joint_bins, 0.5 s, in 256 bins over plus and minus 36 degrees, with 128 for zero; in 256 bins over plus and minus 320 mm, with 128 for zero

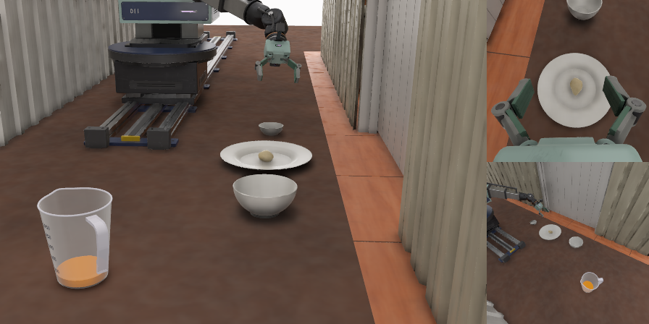R joints -46 74 112 95 -49 -42 -117, 673 478 237, 78 7 -62, 15 -99 8, 96. Torso joints 72. Base. Camera 2327 488 554, -94 -6 -33, -7 100 0

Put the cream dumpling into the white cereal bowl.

128 130 128 128 130 127 126 255 110 128 128 128
